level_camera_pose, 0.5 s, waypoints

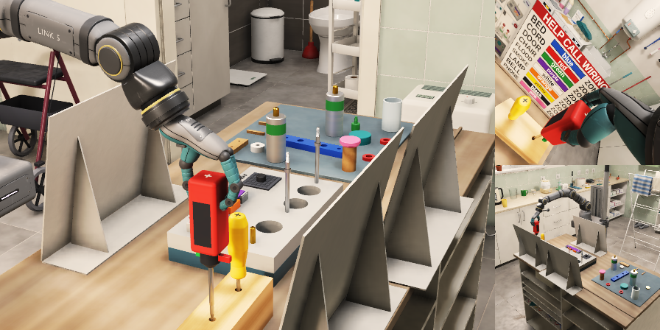R -56 427 900, -1 100 -1, 91 1 -42, 36, tips 13 14 105, 19 63 105, 6 63 105. Base. Camera 689, -1 39 92, 100 1 0
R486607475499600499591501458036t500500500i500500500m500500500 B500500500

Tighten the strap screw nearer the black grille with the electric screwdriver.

R485593503499600499595500469021t503534489i498483496m499483494
